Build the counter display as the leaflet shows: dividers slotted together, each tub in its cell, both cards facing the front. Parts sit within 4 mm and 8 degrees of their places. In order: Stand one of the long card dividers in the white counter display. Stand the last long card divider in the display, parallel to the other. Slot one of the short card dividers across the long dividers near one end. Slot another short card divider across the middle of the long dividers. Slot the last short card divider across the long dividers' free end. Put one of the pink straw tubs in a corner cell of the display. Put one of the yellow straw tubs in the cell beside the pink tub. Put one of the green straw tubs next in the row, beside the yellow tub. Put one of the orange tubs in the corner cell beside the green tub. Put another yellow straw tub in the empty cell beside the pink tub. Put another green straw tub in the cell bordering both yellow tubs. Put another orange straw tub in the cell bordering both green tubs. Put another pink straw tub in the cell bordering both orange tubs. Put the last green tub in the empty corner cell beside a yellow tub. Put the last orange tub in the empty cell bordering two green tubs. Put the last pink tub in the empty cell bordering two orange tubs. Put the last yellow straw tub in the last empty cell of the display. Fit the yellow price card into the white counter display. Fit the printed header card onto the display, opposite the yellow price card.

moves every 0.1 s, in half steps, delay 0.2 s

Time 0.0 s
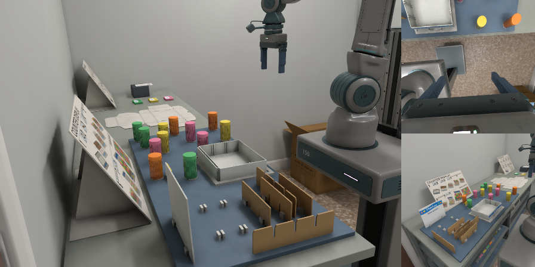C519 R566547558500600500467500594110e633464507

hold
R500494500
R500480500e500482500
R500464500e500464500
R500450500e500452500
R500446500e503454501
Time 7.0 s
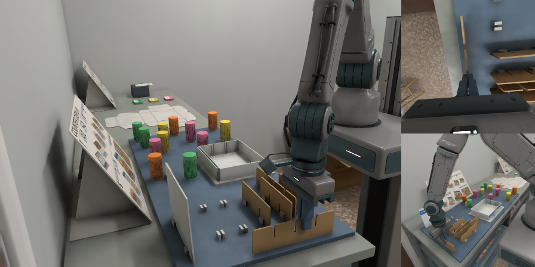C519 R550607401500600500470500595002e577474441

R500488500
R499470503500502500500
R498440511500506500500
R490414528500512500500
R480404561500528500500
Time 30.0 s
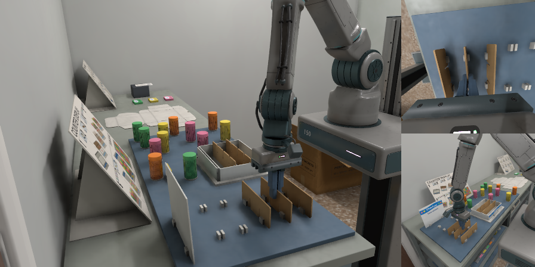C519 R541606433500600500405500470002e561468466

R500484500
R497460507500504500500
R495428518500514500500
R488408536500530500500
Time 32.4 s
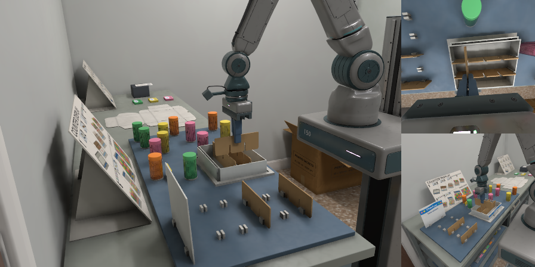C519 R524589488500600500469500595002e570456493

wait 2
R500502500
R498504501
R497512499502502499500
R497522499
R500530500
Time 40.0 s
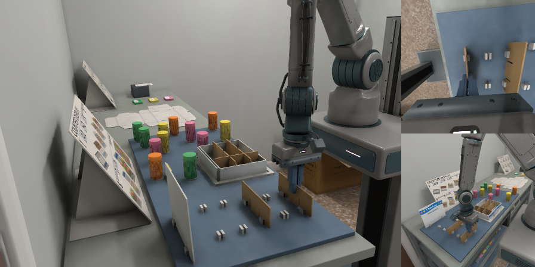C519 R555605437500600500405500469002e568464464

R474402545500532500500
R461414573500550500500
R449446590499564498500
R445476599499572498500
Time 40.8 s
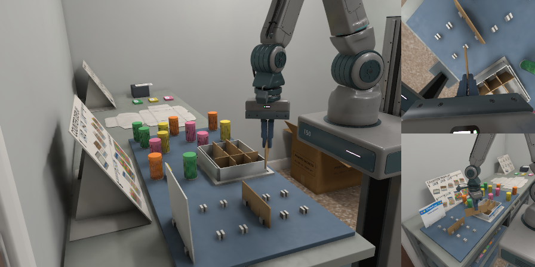C519 R540583463500600500405500533002e581451489

R441500604500576500500
R443502601500572500500
R448500593501566502500
R456500580502558499500
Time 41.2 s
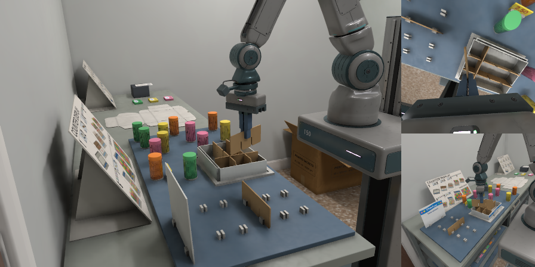C519 R529584484500600499435501576002e578452495

R467506559502542499500
R477514538500528500500
R490524518
R497528507501506502500
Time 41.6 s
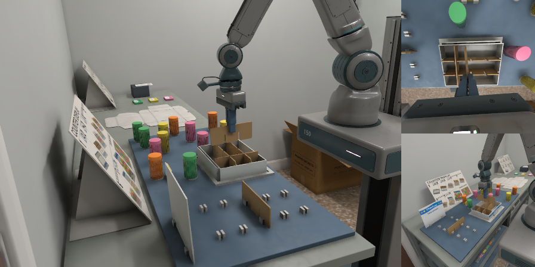C519 R520584498501600500466500594002e573454499

R500524500
R499514498
R500504500500498500500
hold
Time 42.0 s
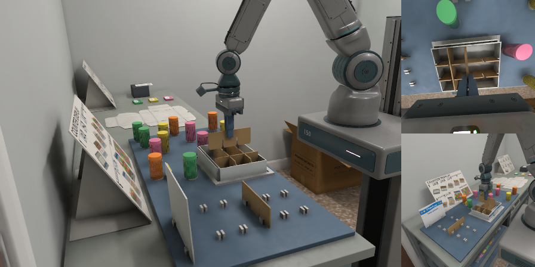C519 R519589500500600500470500595002e568457499

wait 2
R502502499
R503506498
R503516498
R500524500500498500500
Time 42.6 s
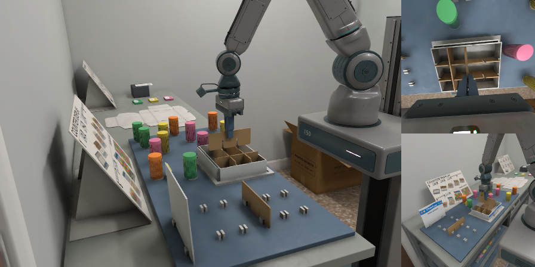C519 R520590500500600500469500595002e568457499

R498530501
R500532500
R500534500
R500534500
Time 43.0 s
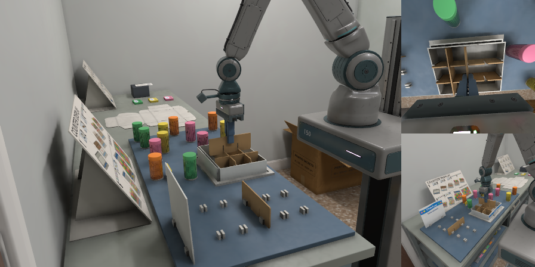C519 R520595500500600500468500595002e564459499

R500532500
R500532500
R500528500
R500522500
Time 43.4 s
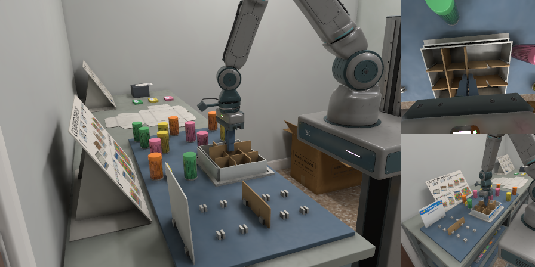C519 R520601500500600500468500595002e559463499

R500512500
R502506499
hold
R500502500
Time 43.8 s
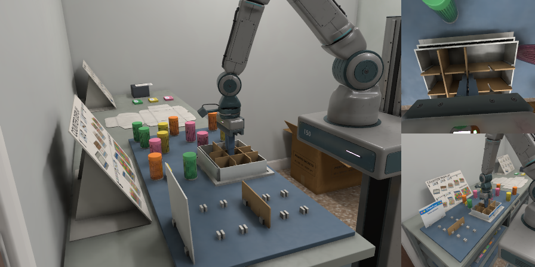C519 R520605500500600500468500595002e555466499

hold
hold
R500500500
hold
hold
hold
R500500500500500500518
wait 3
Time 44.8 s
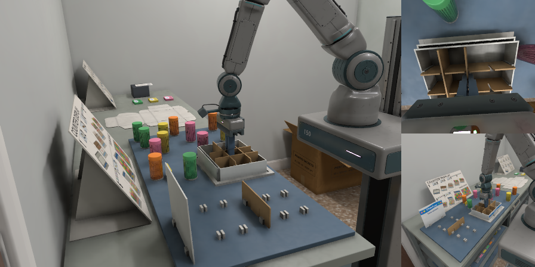C519 R520605500500600500468500595012e555466499

R500496500
R500488500
R500472500
R501444497
R501428487500492500500
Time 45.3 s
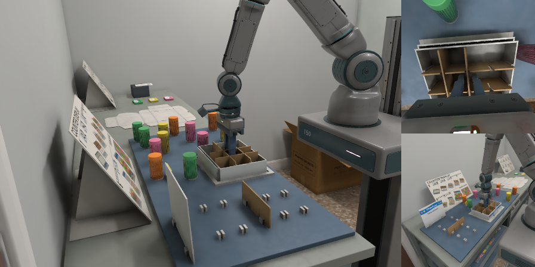C519 R520604500500600500468500595020e556465499

R504434466500478500500
R507456441500462500500
R508478416500446500500
R512492400500434500500
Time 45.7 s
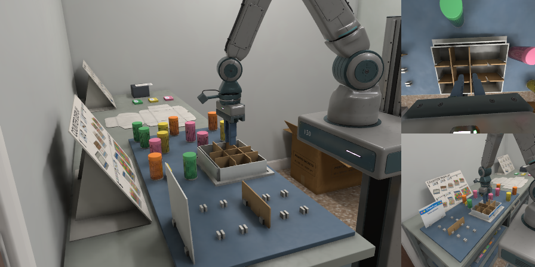C519 R520592497500600500462500593020e566458498

R515500393499430498500
R514500391499430498500
R512500393500430500500
R512500393500430500500
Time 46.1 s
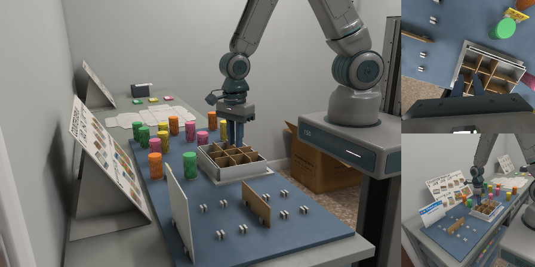C519 R523590478500600500428500569020e568457493

R514500391500430500500
R512500393498430501500
R513500394498432501500
R513500401500436500500
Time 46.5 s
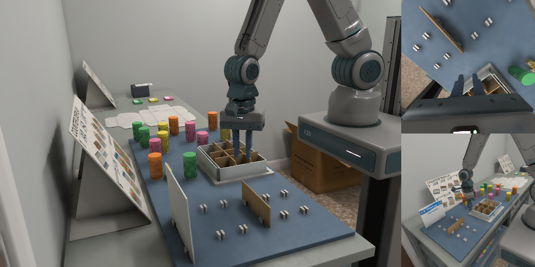C519 R525590457500600501404500528020e566459485

R509500414500444500500
R506502432500456500500
R504504455498470501500
R504506476499484498500
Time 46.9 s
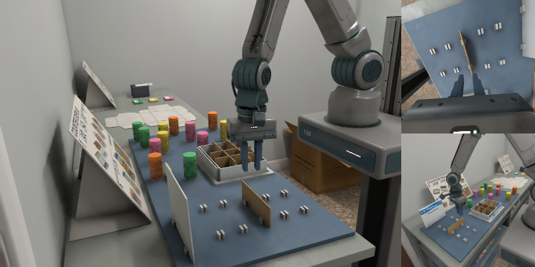C519 R528590437500600501401500483020e563462478

R501508490499494498500
R501508497500498500500
R500506500
hold
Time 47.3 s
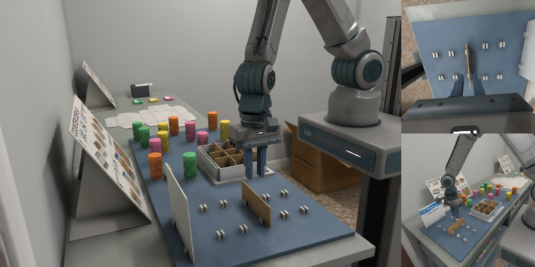C519 R528591430501600500405501469020e561465476

hold
hold
hold
R502502499
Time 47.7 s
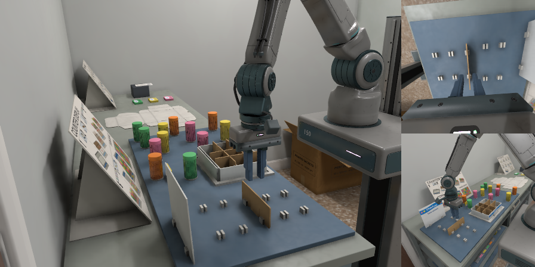C519 R528592430500600500405500469020e561465475

R501504497
R501514494500502500500
R500526493
R498544494
R500556496
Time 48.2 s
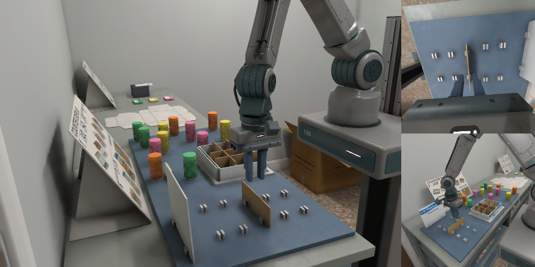C519 R528593430500600500405500469020e561466475

R499554498
R500544500
R500526500
R500514500
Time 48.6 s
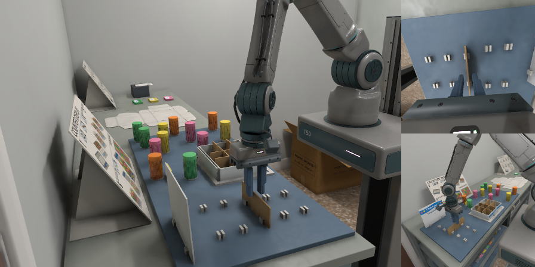C519 R528603429500600500405500469020e556471470

R500504500
hold
hold
hold
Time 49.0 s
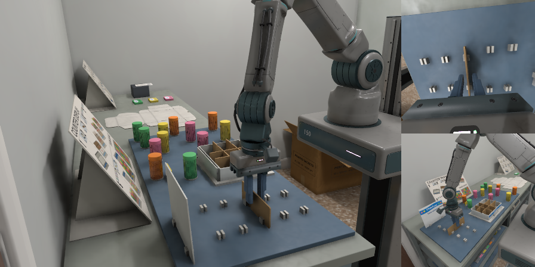C519 R528606429500600500405500469020e554473468

R500500500500500500480
hold
hold
hold
R500494500
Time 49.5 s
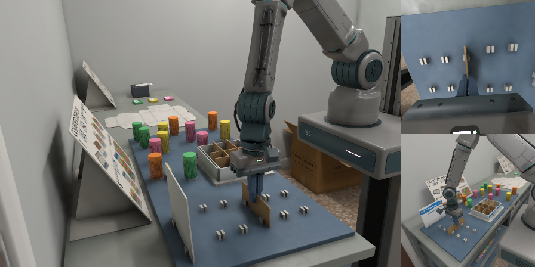C519 R528606429500600500405500469002e554473468

R500484500
R499458506500504500500
R498426516500508500500
R494404542500522500500
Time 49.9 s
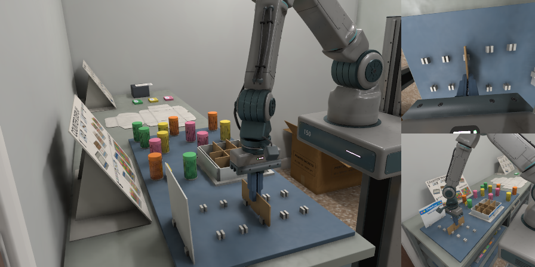C519 R528604429500600500405500470002e555473469

R490404578500540500500
R485428610499558498500
R482462628499568498500
R480488636502574499500
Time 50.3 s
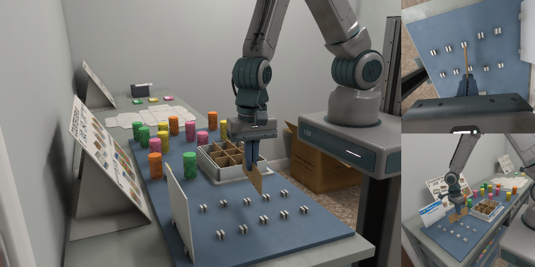C519 R527587439499600500401499489002e564462479

R480498639502576499500
R480500639500576500500
R480500639500574500500
R482500638502574499500
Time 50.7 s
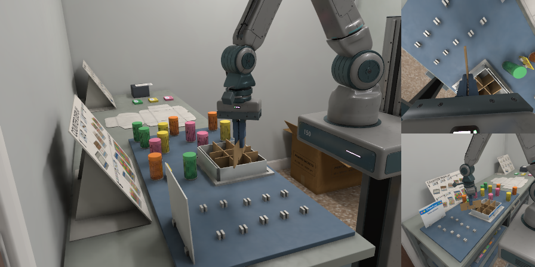C519 R523584466500600500408500539002e571456490

R480500636502574499500
R481500629501570502500
R482500616501562502500
R487504591502548499500
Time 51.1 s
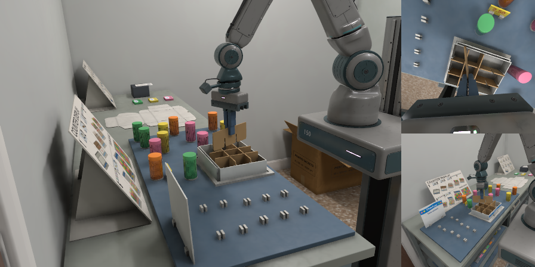C519 R519584494500600499440501580002e572455499

R491510563502534499500
R495518537500520500500
R498526516
R500526504500502500500
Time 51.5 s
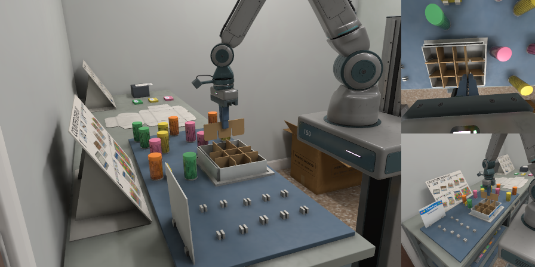C519 R516585511500600500467500594002e570456504

R499520498
R499508498
hold
hold
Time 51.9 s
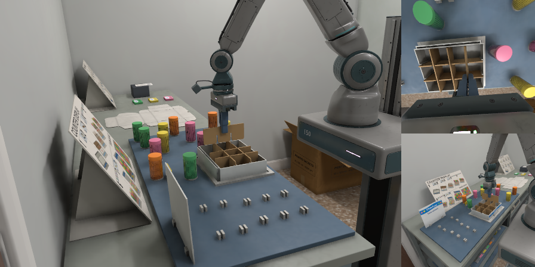C519 R516589512500600500469500595002e566458506

R500500500
hold
R500502500
R500504500
R502508499500502500500
R502516499
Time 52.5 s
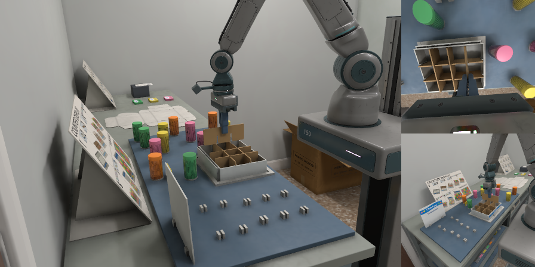C519 R516590512500600500469500595002e566458506

R500526500
R500530500
R500532500
R500532500
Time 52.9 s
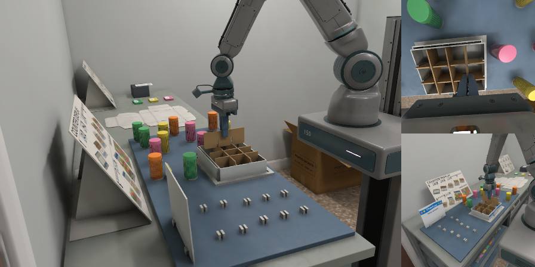C519 R516593512500600500470500595002e564460506

R500532500
R500532500
R500530500
R500526500
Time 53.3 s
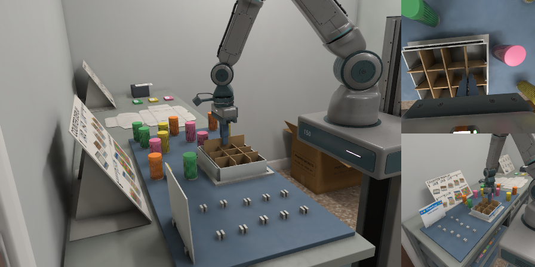C519 R516601512500600500470500595002e557464507

R500522500
R500514500
R500506500
hold
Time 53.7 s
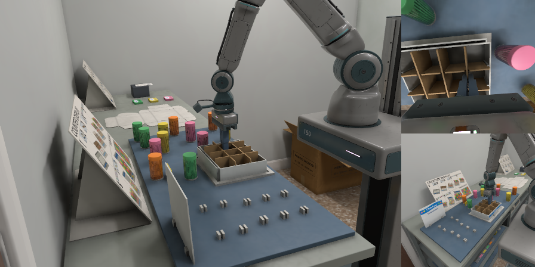C519 R516605512500600500470500595002e555467507

hold
R500502500500500500540
R500502500500500500540
R500502500500500500540
R500500500500500500528
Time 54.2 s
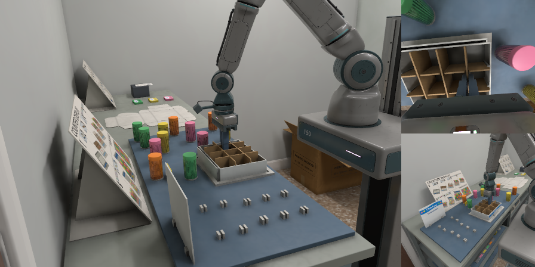C519 R516605512500600500470500595034e554467507

hold
hold
R500494500
R500486500
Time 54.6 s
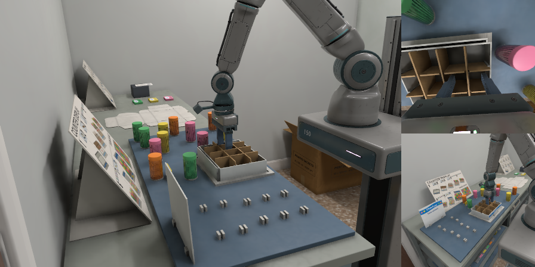C519 R516606512500600500470500595062e554467507

R500466500
R498440501500502500500
R491428508500510500500
R481434519500522500500
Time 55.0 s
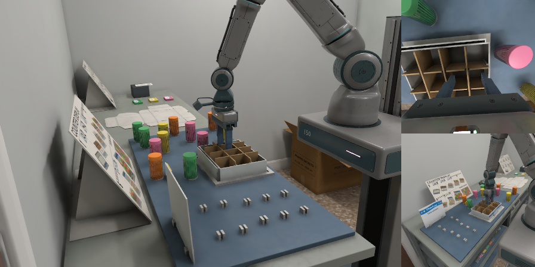C519 R516601512500600500470500595062e556466507

R468458532500538500500
R455480545500554500500
R448496552500564500500
R447500555500566500500
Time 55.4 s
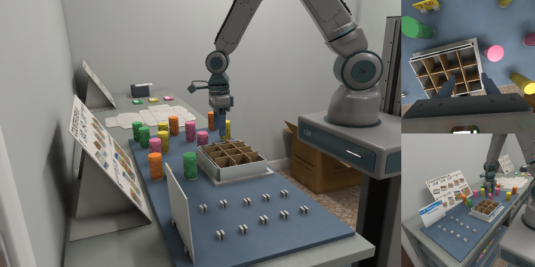C519 R512590516500600500488500599062e564460506

R451500550500560500500
R459500543500550500500
R468502532500538500500
R480506520500524500500
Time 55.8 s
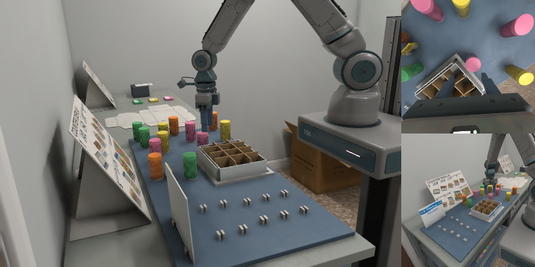C519 R501589527500600500535500594062e556465507

R490506511500512500500
R498508504
R500508500500502500500
R500506500
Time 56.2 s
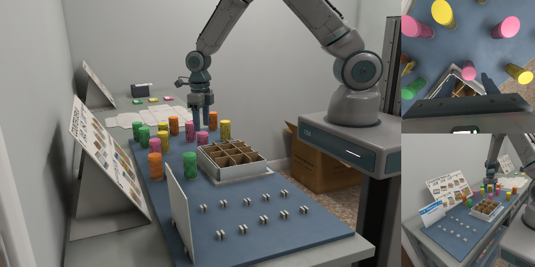C519 R498590530500600500545500589062e554467507

hold
R500500500
hold
hold
R499508503
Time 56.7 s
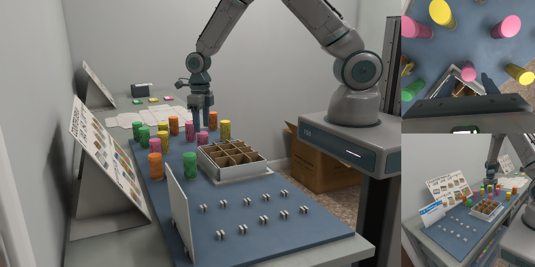C519 R498591530500600500546500589062e553468508

R499516503
R499532503
R499540503
R501534502
R499520503501500502500
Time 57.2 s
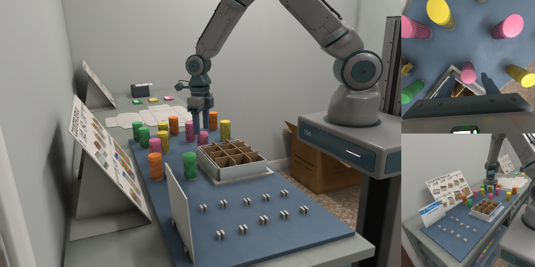C519 R498594531500600500546500589062e551470508

hold
R500502500
hold
hold
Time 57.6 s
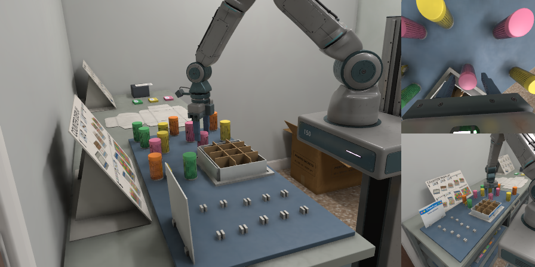C519 R498600531500600500546500589062e549472509

R500500500500500500476
hold
hold
hold
R500494500
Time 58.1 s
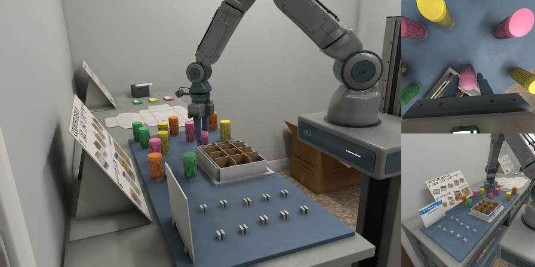C519 R498600531500600500546500589040e549472509

R500484500
R501460494
R506428487
R511408462
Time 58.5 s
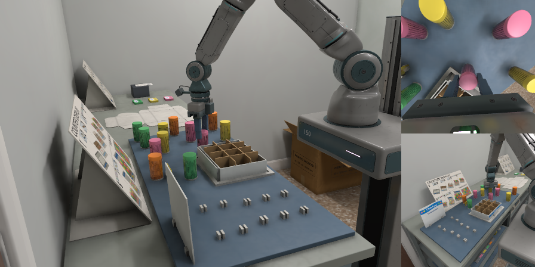C519 R498598531500600500546500589040e549472509

R522404427
R532426394
R537456376
R539484368
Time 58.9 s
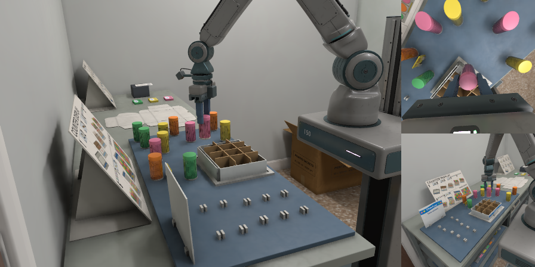C519 R501580521499600500546500589040e560462503

R539496365
R538500374
R533500389
R526504414499500498500
